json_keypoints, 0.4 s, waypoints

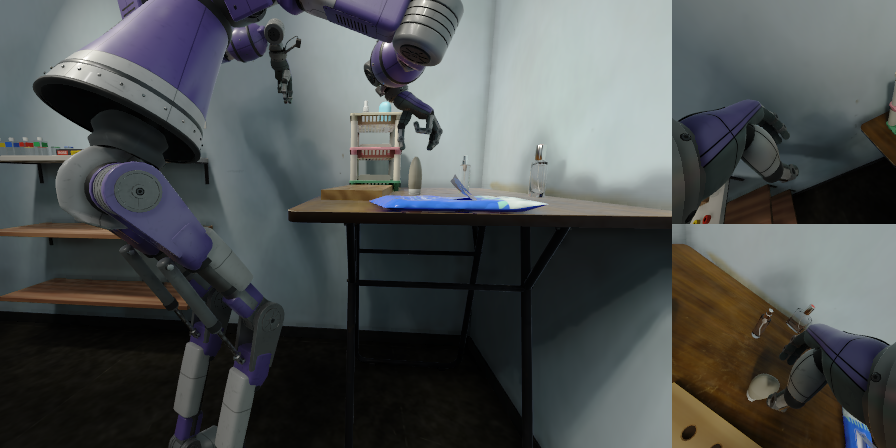R 451 -341 886, 0 1 -100, 50 -87 -1, 58, tips 16 10 125, 23 83 126, 6 83 125, -10 40 66. L 525 228 1102, 0 0 -100, -82 -57 0, 43, tips 15 -18 124, 24 -75 125, 6 -76 125, -10 -40 66. Base. Camera -369 -665 806, 80 58 -16, 59 -81 0
{"right": {"points": [451.5, -341.3, 1006.3, 431.9, -306.8, 886.5, 470.8, -374.3, 886.1], "thumb": [15.5, 10.1, 124.5], "index": [23.4, 82.8, 125.8], "middle": [6.0, 83.3, 125.4], "ring": [-9.8, 40.0, 66.2]}, "left": {"points": [524.6, 228.4, 1221.6, 499.0, 210.0, 1101.6, 550.6, 245.9, 1101.6], "thumb": [15.1, -17.8, 124.3], "index": [23.5, -75.4, 125.3], "middle": [6.2, -75.9, 124.9], "ring": [-10.0, -40.5, 65.9]}, "base": [0.0, 0.0, 0.000]}

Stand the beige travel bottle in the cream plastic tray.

{"right": {"points": [453.4, -341.7, 968.9, 436.2, -311.6, 849.1, 470.2, -370.5, 848.7], "thumb": [14.5, 15.1, 124.5], "index": [23.4, 78.8, 125.8], "middle": [6.0, 78.3, 125.4], "ring": [-9.8, 40.0, 66.3]}, "left": {"points": [524.6, 228.4, 1221.5, 498.9, 209.9, 1101.5, 550.9, 246.0, 1101.5], "thumb": [15.4, -17.4, 124.3], "middle": [6.1, -76.0, 125.0], "ring": [-10.0, -40.5, 66.0]}, "base": [0.0, 0.1, 0.000]}
